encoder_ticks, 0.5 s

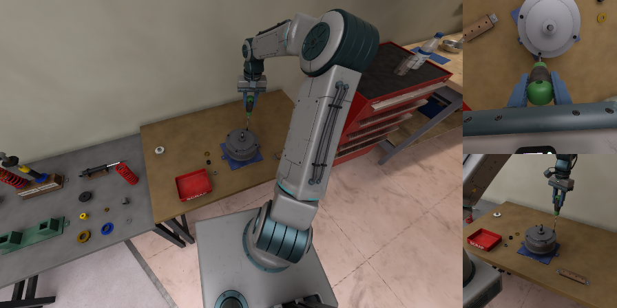R joints 33 35 36 92 -22 62 20, 589 -79 272, -3 1 -100, 20 98 0, 31. Torso joints 596. Base. Head -12 55. Camera -7 135 796, 55 -12 -82, -22 -98 0
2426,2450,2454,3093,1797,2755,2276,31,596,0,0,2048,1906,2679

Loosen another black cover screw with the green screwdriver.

2531,2506,2633,3105,1646,2791,1610,21,595,0,0,2048,1907,2679
